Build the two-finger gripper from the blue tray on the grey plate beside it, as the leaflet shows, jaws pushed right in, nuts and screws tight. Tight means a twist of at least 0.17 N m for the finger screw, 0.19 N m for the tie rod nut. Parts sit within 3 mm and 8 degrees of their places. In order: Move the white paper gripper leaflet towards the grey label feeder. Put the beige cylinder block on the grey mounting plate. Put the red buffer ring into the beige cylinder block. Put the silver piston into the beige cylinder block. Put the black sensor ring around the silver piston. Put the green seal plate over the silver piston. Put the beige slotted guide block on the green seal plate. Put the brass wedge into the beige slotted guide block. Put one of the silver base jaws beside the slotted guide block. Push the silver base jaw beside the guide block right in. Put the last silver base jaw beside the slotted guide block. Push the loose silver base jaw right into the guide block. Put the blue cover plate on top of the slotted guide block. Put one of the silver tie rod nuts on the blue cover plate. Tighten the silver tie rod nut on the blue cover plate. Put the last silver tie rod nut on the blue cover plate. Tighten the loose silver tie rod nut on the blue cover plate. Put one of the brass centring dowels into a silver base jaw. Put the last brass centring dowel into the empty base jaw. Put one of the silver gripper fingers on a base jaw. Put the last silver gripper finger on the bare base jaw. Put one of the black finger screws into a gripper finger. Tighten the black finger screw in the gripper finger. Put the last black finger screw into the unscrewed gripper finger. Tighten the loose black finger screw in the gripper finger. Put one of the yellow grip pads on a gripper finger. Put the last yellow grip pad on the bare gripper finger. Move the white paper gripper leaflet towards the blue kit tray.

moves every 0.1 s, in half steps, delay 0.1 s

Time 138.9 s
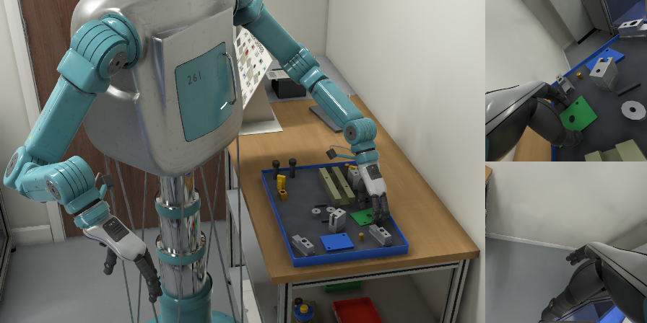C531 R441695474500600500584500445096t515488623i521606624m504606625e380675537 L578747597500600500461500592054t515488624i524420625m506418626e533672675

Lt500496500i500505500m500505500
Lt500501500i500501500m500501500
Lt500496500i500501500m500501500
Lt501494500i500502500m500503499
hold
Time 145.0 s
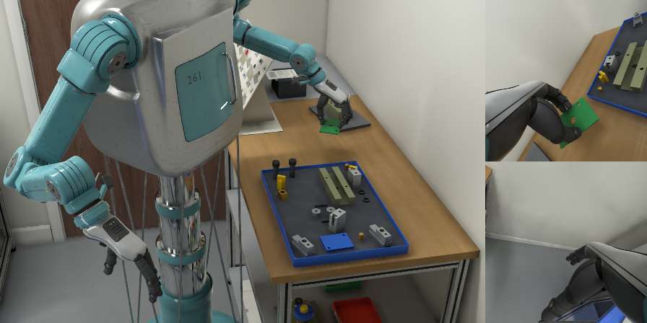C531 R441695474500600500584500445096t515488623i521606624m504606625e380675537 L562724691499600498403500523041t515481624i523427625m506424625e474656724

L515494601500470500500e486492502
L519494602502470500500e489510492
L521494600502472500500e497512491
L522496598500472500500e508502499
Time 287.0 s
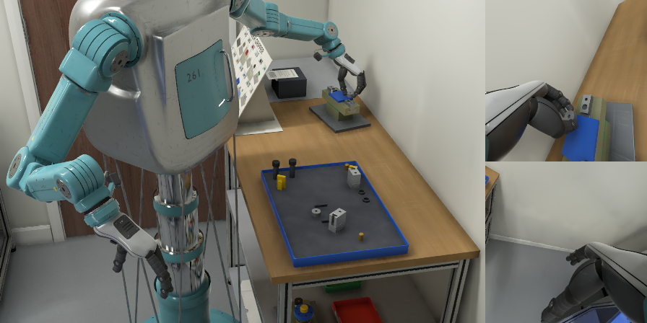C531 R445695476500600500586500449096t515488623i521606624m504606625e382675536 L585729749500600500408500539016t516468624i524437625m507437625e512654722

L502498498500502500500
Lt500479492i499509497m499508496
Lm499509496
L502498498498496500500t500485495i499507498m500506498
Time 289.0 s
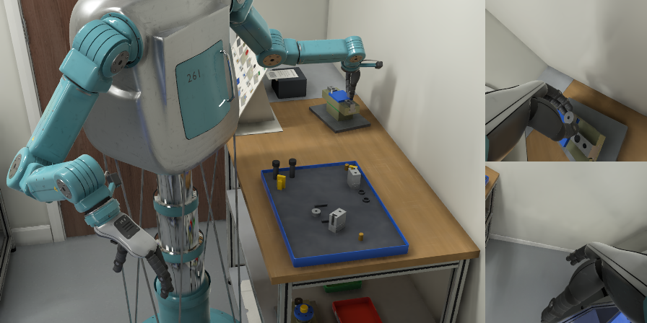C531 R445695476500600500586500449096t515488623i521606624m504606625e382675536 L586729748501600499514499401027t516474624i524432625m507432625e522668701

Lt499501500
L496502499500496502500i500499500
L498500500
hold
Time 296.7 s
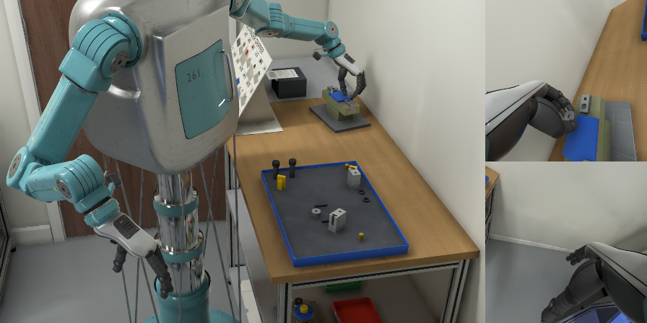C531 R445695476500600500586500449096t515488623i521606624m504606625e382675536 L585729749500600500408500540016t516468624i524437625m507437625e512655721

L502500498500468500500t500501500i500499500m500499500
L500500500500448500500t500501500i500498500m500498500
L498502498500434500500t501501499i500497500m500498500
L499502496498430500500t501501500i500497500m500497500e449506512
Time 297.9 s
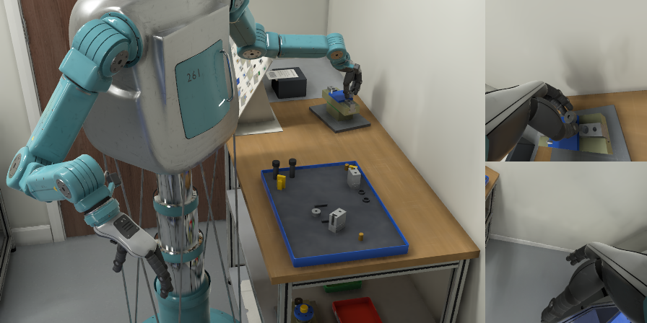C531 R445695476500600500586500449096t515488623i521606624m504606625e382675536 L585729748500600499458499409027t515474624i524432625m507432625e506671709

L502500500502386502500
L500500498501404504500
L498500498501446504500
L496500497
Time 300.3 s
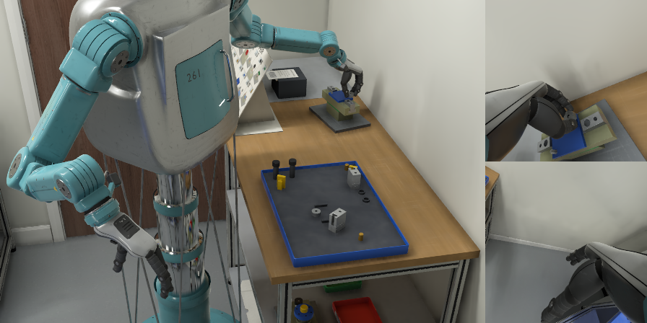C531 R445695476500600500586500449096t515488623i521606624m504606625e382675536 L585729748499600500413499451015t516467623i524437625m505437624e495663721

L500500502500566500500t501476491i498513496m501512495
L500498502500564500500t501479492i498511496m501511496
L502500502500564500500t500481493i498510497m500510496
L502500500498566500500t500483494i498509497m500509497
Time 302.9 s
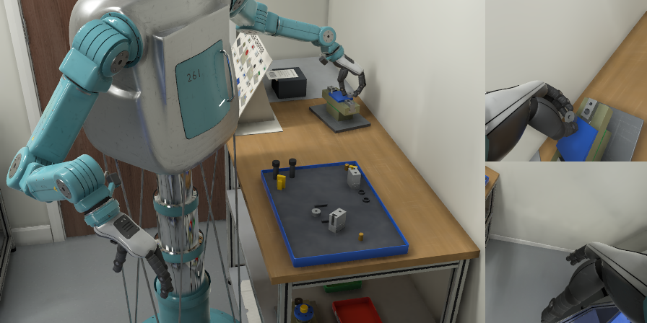C531 R445695476500600500586500449096t515488623i521606624m504606625e382675536 L585729748499600500400499498022t515471624i524435625m506434626e499655726

L500500500500428500500i499500500
L502498500502424498500i500501500
L502500500502408500500t500501500
L502500502500392500500
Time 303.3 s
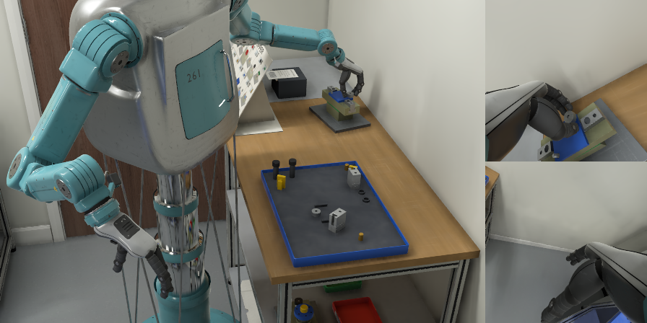C531 R445695476500600500586500449096t515488623i521606624m504606625e382675536 L585729748500600500419500442025t515473624i524434625m506432625e496666719

L502500500500382500500t500501500i500499500
L500502500502380502500t500501500
L500502498502382502500t500501500
L502500498502390502500i500499500
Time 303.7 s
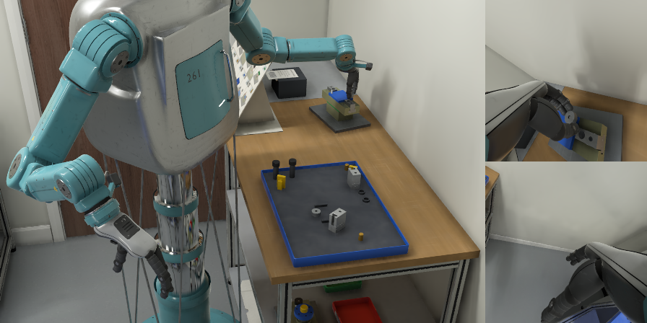C531 R445695476500600500586500449096t515488623i521606624m504606625e382675536 L585729748501600499489499401026t515474624i524433625m506432625e514671704

L500498498502426502500m500500501
L498498498502468502500
L496500499
hold
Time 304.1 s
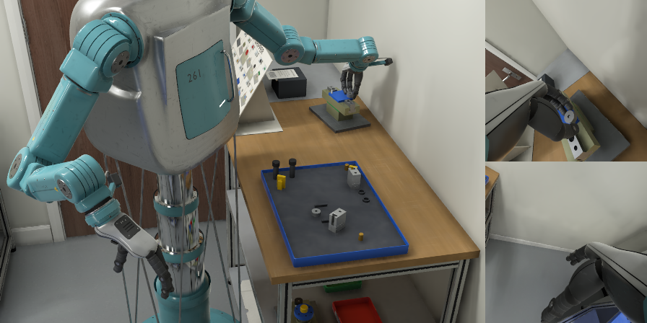C531 R445695476500600500586500449096t515488623i521606624m504606625e382675536 L585729748500600500532500405027t515474624i524432625m506432625e525667699

hold
hold
hold
L500502502
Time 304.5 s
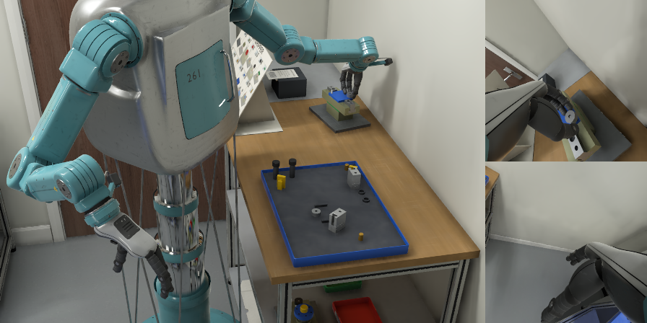C531 R445695476500600500586500449096t515488623i521606624m504606625e382675536 L585729748500600500533500405027t515474624i524432625m506432626e525666699

hold
hold
hold
hold
L500500500e500492510
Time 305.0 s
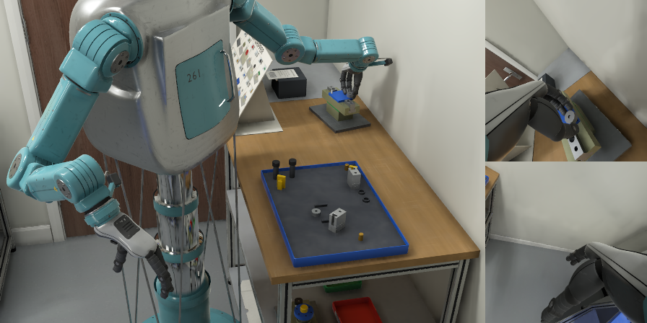C531 R445695476500600500586500449096t515488623i521606624m504606625e382675536 L585729748500600500532500405027t515474624i524432625m506432626e526666699

Le499492514
hold
hold
hold
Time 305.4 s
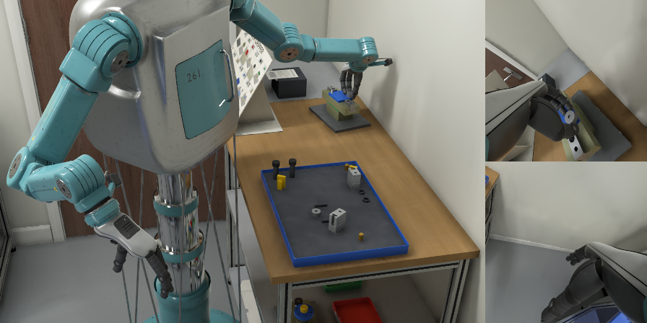C531 R445695476500600500586500449096t515488623i521606624m504606625e382675536 L585729748500600500533500405027t515474624i524432625m506432626e525665701

L500500500500502500500t500499500m500502499
L500500500500508500500t500496500i500504500m500505499
L500500500498518500500m500505500
L500500500498532500500t500496500m500504500
L500500500500564500500t500501500i500499500m500499500
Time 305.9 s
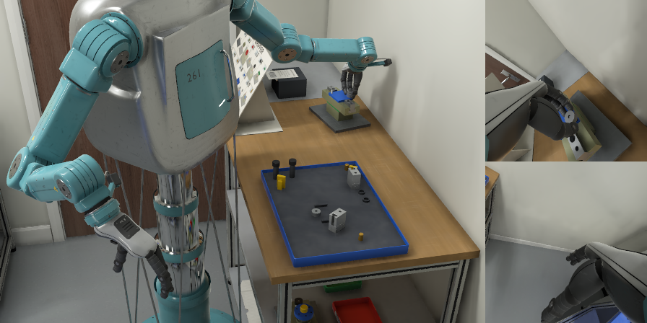C531 R445695476500600500586500449096t515488623i521606624m504606625e382675536 L585729748500600500524500403021t515471624i524435625m506436625e521667703

L500502500500598500500t501487496i499505498m500505497
L498502500500616500500t503474490i498512496m499512494
L498500500500618500500t504465484i497517494m499518492
L500498502498612500500t503467485e431456570
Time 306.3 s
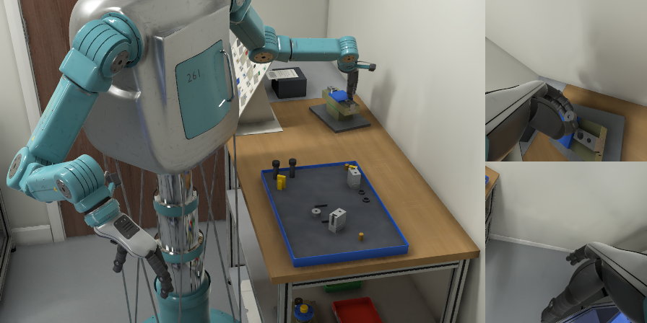C531 R445695476500600500586500449096t515488623i521606624m504606625e382675536 L585729748499600500455500411016t517467623i524436624m506437624e500669715

L502500500498606500500t501468485i497518494
L502498500498592498500i498518494
L500498500498574498500t500469486i498517494m500515493
L502500500498564500500t500471488i498516495m500514494
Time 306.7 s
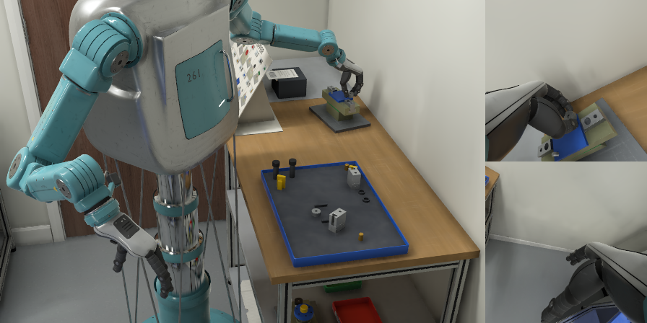C531 R445695476500600500586500449096t515488623i521606624m504606625e382675536 L585729748499600500407500463015t517467623i523436625m505437624e495657726

L502500500498562500500t499475489i498514495m500513494
L502498502500562500500t499476490i499512496m501512495
L502500500500566500500t499479492i499511497m501510496
L502500500500568500500t498480493i498510497
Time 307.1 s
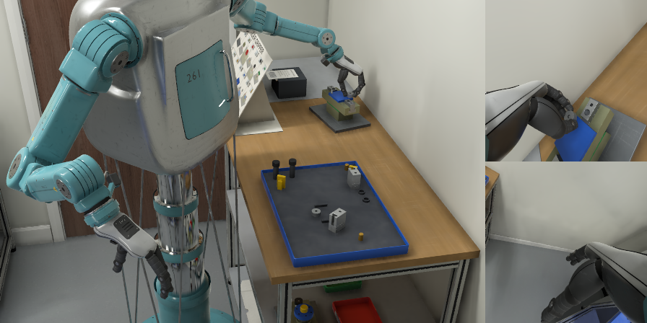C531 R445695476500600500586500449096t515488623i521606624m504606625e382675536 L585729749499600500400499502016t517468623i524437625m506437624e500654727

L502500498498558500500t498481493i498509497m500509496
L500500498498532500500t498482494i498508497m499508497
L500498498500510500500t498482494
Lt499480493
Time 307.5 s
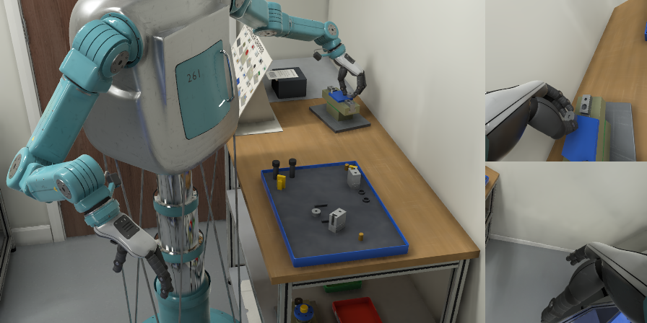C531 R445695476500600500586500449096t515488623i521606624m504606625e382675536 L585729749500600499408500539017t516469624i524437625m506437624e512654722

Lt499478492i498510497m500510496
Lt499482494i499508498m500508497
Lt498484494
L502500500500496500500t499490497i499505499m500505498
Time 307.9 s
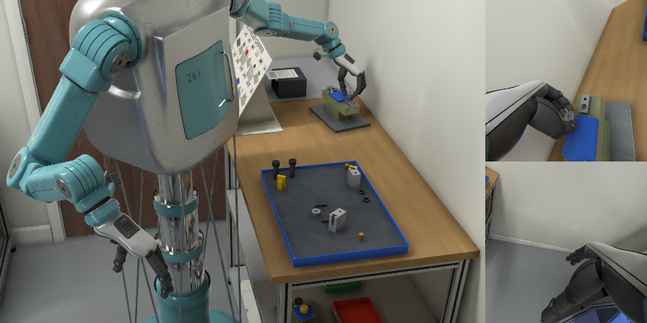C531 R445695476500600500586500449096t515488623i521606624m504606625e382675536 L585729749500600500408500539017t515469624i524437625m505437625e512654722

L500500500500482500500t500498500i499501500m500501500
L500500500500466500500t500501500i500499500m500499500
L500500500502450500500i500498500m500498500
L500502500500438500500t500501500i500498500m500498500
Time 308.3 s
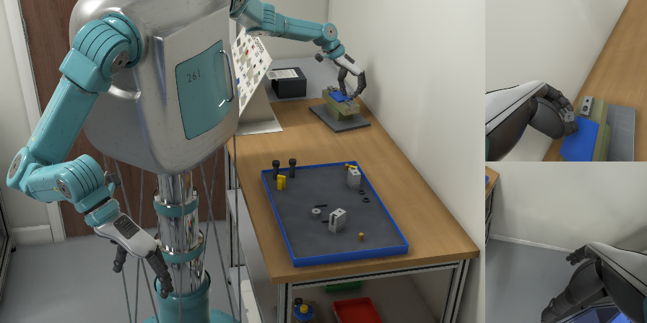C531 R445695476500600500586500449096t515488623i521606624m504606625e382675536 L585729749499600500401499517021t515471624i524435625m505436625e503655725

L499502496498434500500t500501500i500497500m500497500e453504511
L499500496498434500500e463526493
L500498498500432500500t500502500i500499500
L502500500500428500500t500502500
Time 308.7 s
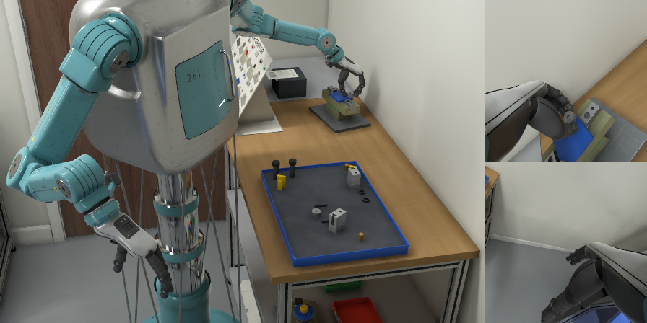C531 R445695476500600500586500449096t515488623i521606624m504606625e382675536 L585729748499600499405499470025t515472624i524433625m506433625e496658725

L502500502500420498500m501499500
L502500502502402500500
L500500500502386500500t500501500i500499500
L502500498502380500500
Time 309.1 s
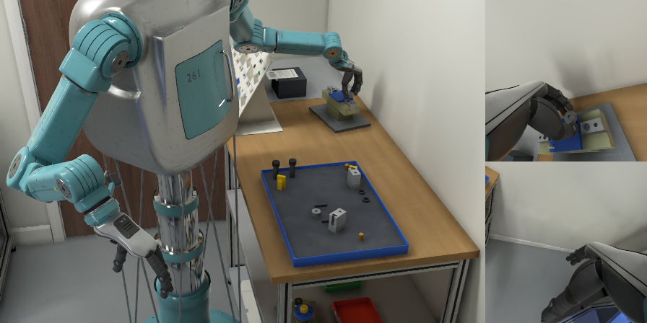C531 R445695476500600500586500449096t515488623i521606624m504606625e382675536 L585729748500600499445499416026t515474624i524433625m506432625e500669715

L502502498502380502500
L502500500502384502500
L500500498502400502500
L498500498502440502500
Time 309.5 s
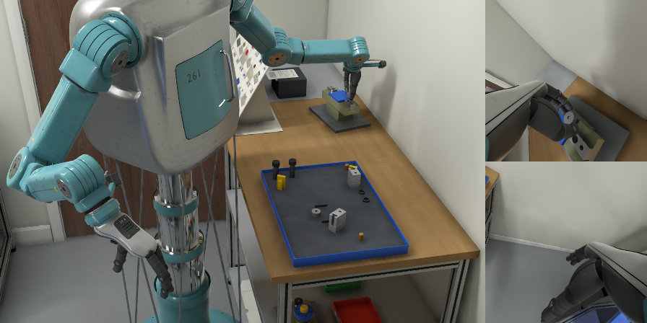C531 R445695476500600500586500449096t515488623i521606624m504606625e382675536 L586729748501600500523499403027t515474624i524432625m506432625e522668701

hold
L496500499500496502500
hold
hold
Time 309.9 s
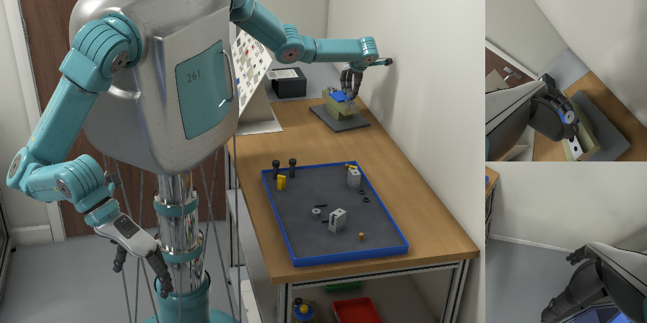C531 R445695476500600500586500449096t515488623i521606624m504606625e382675536 L585729748500600500533500406027t515474624i524432625m506432625e526666699

L500500500500502500500t500495500i500504500m500505500
L500500502500506500500
L498502500500512500500i500504500m500505500
L500502500500522500500i500501499m500501499
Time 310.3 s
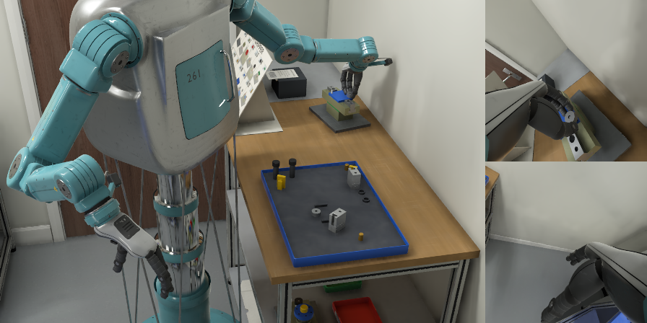C531 R445695476500600500586500449096t515488623i521606624m504606625e382675536 L585729748500600500529500404021t515471624i524435625m507435626e524667700

L500502500500552500500t502485495i499507498m499507497
L500502500500588500500t503473490i498512496m499512495
L498500500498610500500t504468485i498516495m499516493
L498500502498618500500t503467484i498516494e400486572
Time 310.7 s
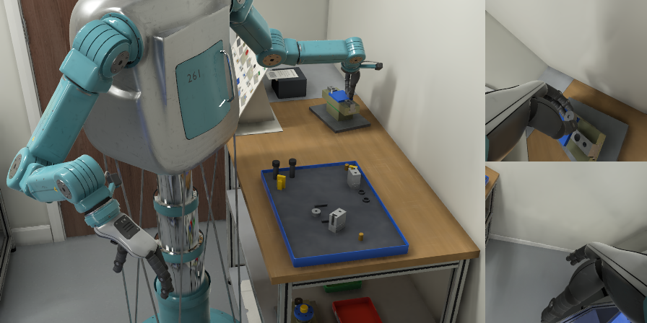C531 R445695476500600500586500449096t515488623i521606624m504606625e382675536 L585729748499600500474500404015t517467623i524437625m505437624e507672708

L500500502500616500500t502467485i497518494m500517493
L502500502500610500500t501468486
L502500500498598500500t501472488i497516495m500515494
L500500500496582497500t501475490i498513496m500512495
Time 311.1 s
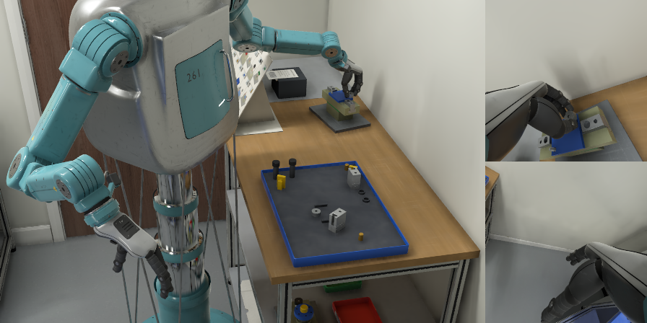C531 R445695476500600500586500449096t515488623i521606624m504606625e382675536 L585729748499600501417499444015t516467624i524437625m506437625e496665719

L500500500498570500500t500480493i498510497m500510496
L500500500500566500500t499484495i498508498m500508497
L500500502500566500500t499488496i499506498m500506498
L500500502498566500500t499489496i499505498m500505498
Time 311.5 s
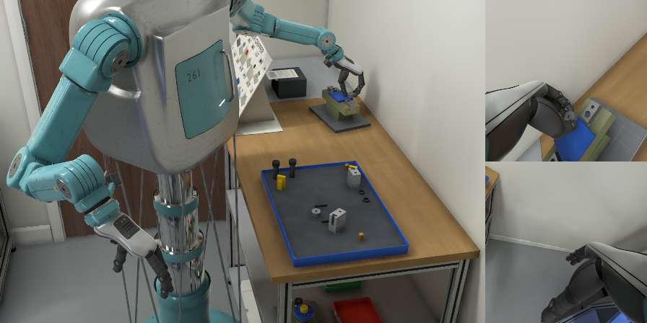C531 R445695476500600500586500449096t515488623i521606624m504606625e382675536 L585729749499600500400499493016t516468624i524437625m506437625e497656726

L502502500498566500500
L502500498500562500500t499485495i498508498m500507497
L500498498500538500500t500477492i498511497m500511496
L500500498500514500500t501472489i498513496m500513495
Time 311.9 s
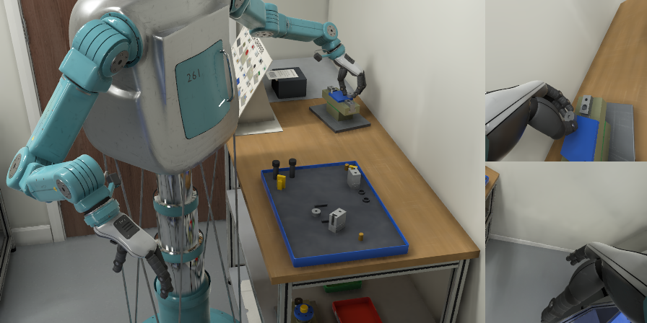C531 R445695476500600500586500449096t515488623i521606624m504606625e382675536 L585729749500600500407500538016t515469624i524437625m506437625e511655722

Li498513495m500513494
Lt501473489
Lt501477491i498511496m499511495
L500500500500492500500t500488497i499505499m500505498
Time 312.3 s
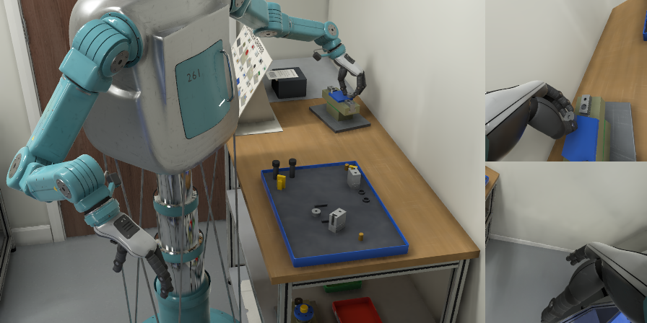C531 R445695476500600500586500449096t515488623i521606624m504606625e382675536 L585729749500600500408500539016t515468624i524438625m506438625e511655722

L500500500500478500500t501500500i500499500m500500501
L500500500500460502500t500501500i500499500m500499500
L500500502500446502500t501501500i500498500m500498500
L498502500500438500500t500501499i500498500m500498499
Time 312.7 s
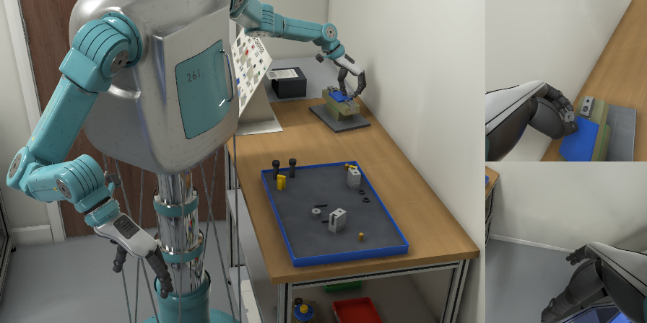C531 R445695476500600500586500449096t515488623i521606624m504606625e382675536 L585729749499600500401499513021t515471624i524436625m506435625e503656725

L498502498500434498500t501502500i500497500m500497500e455508510
L501500496500432498500e465530489
L502498498500428498500
L502498500500428500500t500501500
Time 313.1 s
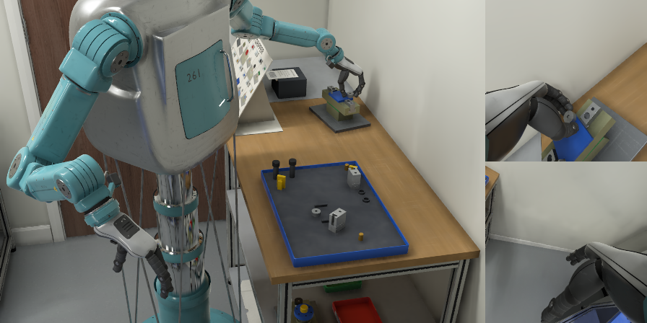C531 R445695476500600500586500449096t515488623i521606624m504606625e382675536 L585729748499600500404499472025t515473624i524433625m506433625e496658725

L502500500500416500500t500501500
L502500502500396500500t500502500m500499500
L502500502502382500500i500499500
L502500500502380500500
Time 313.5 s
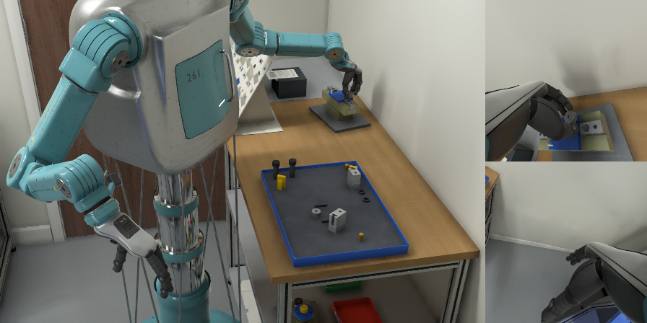C531 R445695476500600500586500449096t515488623i521606624m504606625e382675536 L585729748500600499451499413027t515474624i524432625m506432625e502670712

L502500498502384502500
L500500498502388502500
L500498498502408502500
L498500498502450502500
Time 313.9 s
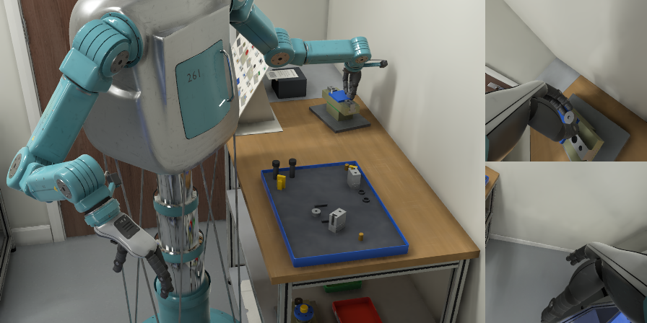C531 R445695476500600500586500449096t515488623i521606624m504606625e382675536 L586729748501600500520499402028t515475624i524432625m506432625e518670702

hold
L498500502500498502500
hold
hold
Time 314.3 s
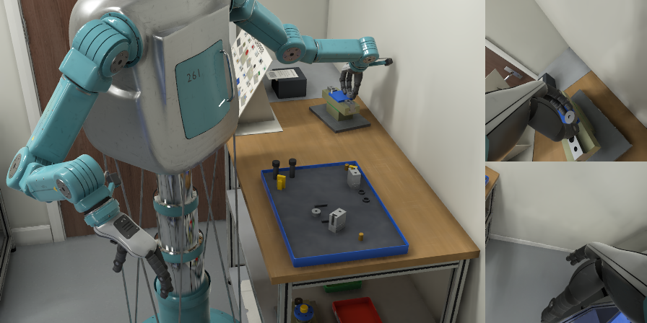C531 R445695476500600500586500449096t515488623i521606624m504606625e382675536 L585729748500600500534500406028t515475624i524432625m506432625e526666699

L500500498
Le497498507
hold
hold
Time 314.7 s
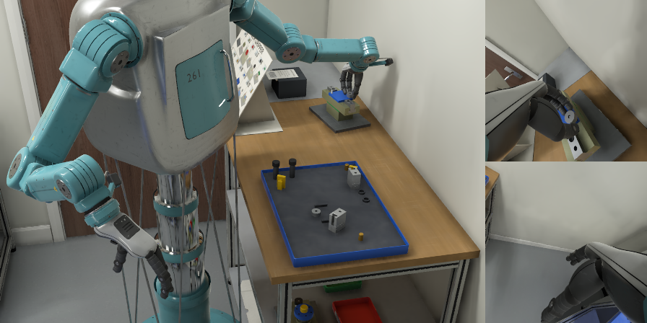C531 R445695476500600500586500449096t515488623i521606624m504606625e382675536 L585729748500600500533500406028t515475624i524432625m506432625e526665700

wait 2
L500502500500502500500t500497500i500503500m500504500
L500502500500508500500t500496500i500504500m500505500
L500500498500518500500t500496500i500504500m500505500e475510515
L500500498500532498500t500496500i500504500m500504500
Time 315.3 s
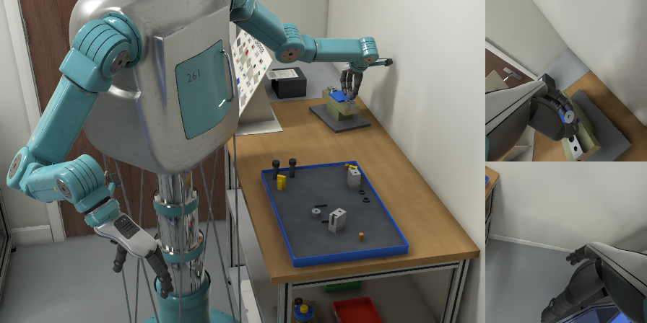C531 R445695476500600500586500449096t515488623i521606624m504606625e382675536 L585729748500600500530500404022t516472624i524434625m506435626e524666701

L500500500500564498500t500498500i499501500m500502499
L500502500498598500500t501486496i499507498m500507497
L498502500498616500500t502474489i498513495m500513493
L498500500500618500500t503470486i498515494m499515492
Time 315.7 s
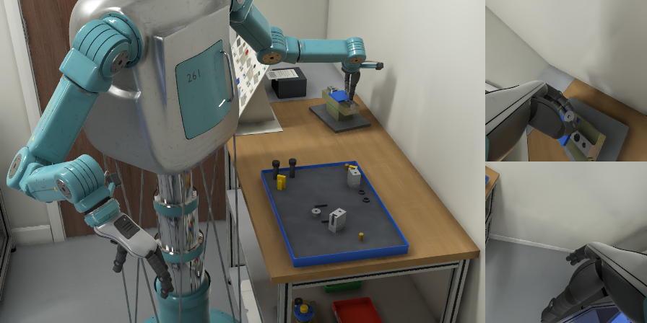C531 R445695476500600500586500449096t515488623i521606624m504606625e382675536 L585729748500600500476500403017t516468624i524436625m506437625e505670711

L500498500500612500500t502473488m499515493e432458568
L500500500498606500500t502472487i497516494m500516493
L502498500498592500500i497517494
L500498500498574498500t502473489i497516495m500516494
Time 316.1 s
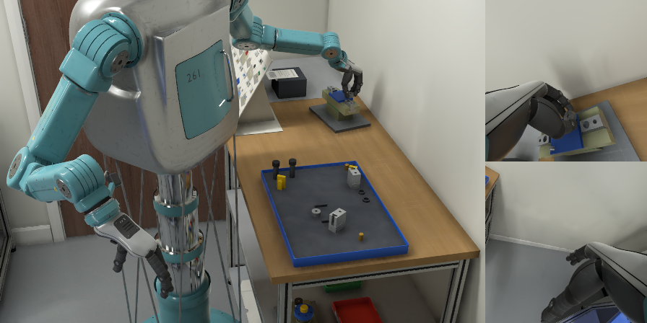C531 R445695476500600500586500449096t515488623i521606624m504606625e382675536 L585730748499600500413499450015t516467623i524437625m506437625e495659724

L500498498498564500500t502474489i498514495m499515494
L500500500500562500500t502477491i498512496m499513495
L500500500500562500500t501480493i498511497m499511496
L502498500500562500500t501482494i498509497m499510496
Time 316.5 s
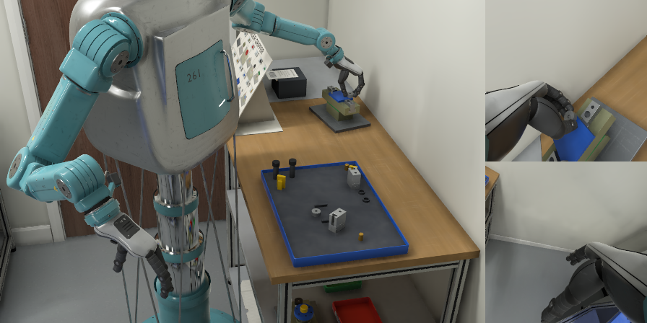C531 R445695476500600500586500449096t515488623i521606624m504606625e382675536 L585730749500600501400500495016t516468623i524437625m506437625e499654727

L502500500498564500500t501484494i498509497m500509496
L502500498498558500500t500486496i499508498m500508497
L500498498500536500500t500485495
L500498498t500480493i499509497m500509496
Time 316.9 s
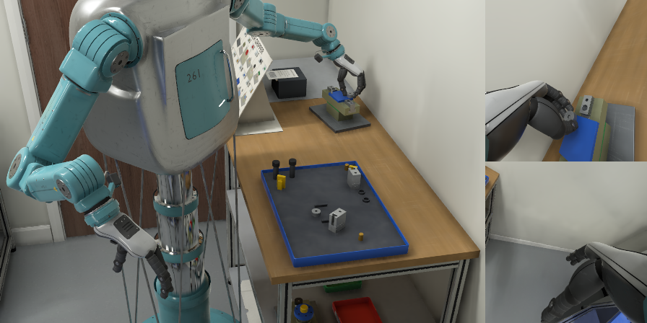C531 R445695476500600500586500449096t515488623i521606624m504606625e382675536 L585730749500600499406500533016t516469624i524437625m506438625e509655723

Lt500480493
Lt500487496i499505498m500506498
Lt500488497m500505498
L500500498500490500500t500494499i499502500m500503499
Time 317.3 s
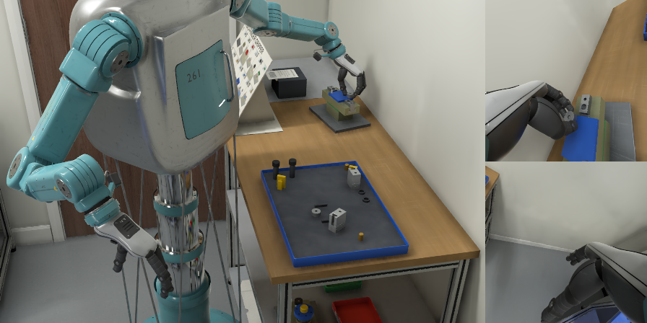C531 R445695476500600500586500449096t515488623i521606624m504606625e382675536 L585729749500600500408500538016t515469624i524438625m506438625e511654722

L500500500500476500500t501500500i500500501m500500499
L498500500500460500500t500500499i500499500m500499500
L498500500500446500500t501501500i500498500m500499500
L498500498500438500500t501501500i500498500m500498500e449492521
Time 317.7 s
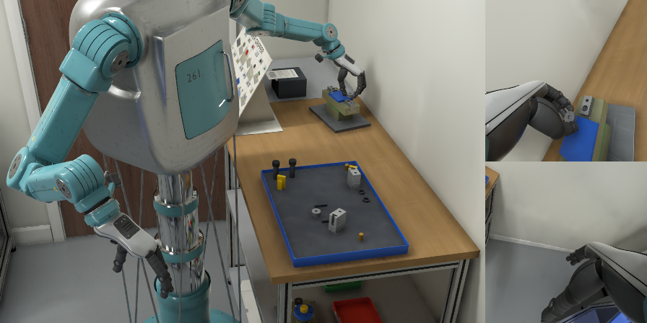C531 R445695476500600500586500449096t515488623i521606624m504606625e382675536 L585729749499600500402499518020t515471624i524436625m506436625e502655726

L498502498500436500500t501502500i500497500m500498500e460508506
L500502498500434500500m500498499e469528490
L500500498498430498500
L502498500500430498500
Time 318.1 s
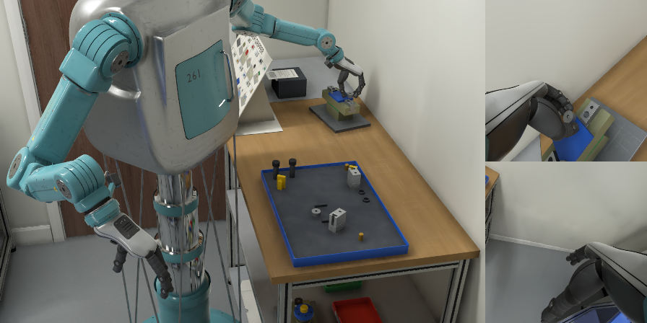C531 R445696476500600500586500449096t515488623i521606624m504606625e382676536 L585730748499600500404499471025t516473624i524433625m506433625e495659725

L502498502500418500500
L502500502500400500500
L502500500502384500500
L502500498502378500500t500501500
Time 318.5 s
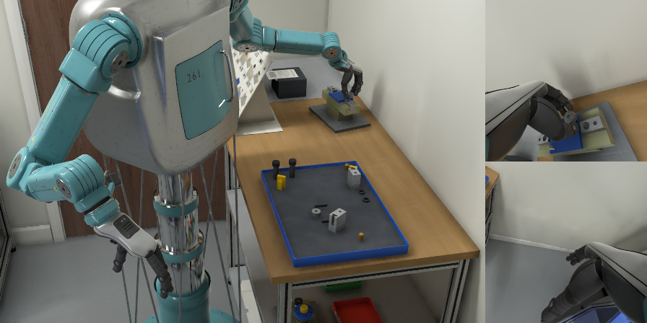C531 R445695476500600500586500449096t515488623i521606624m504606625e382676536 L585729748500600499433499426025t516473624i524433625m506433625e497667717

L502500498502382502500i500499500m500499501
L500502500502388502500
L500500500502406502500
L498498498502446502500m501500500
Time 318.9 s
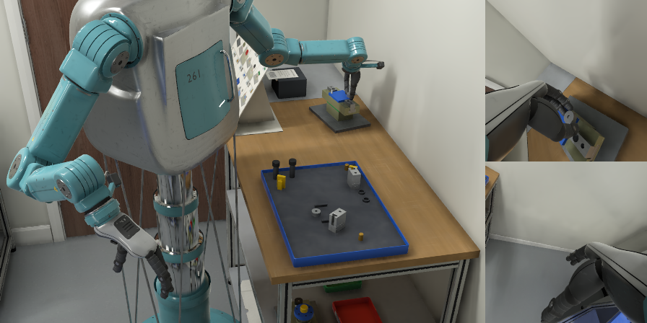C531 R445695476500600500586500449096t515488623i521606624m504606625e382675536 L585729748501600500520500402027t516474624i524432625m506432625e523668700

hold
L498500500500498502500
hold
hold
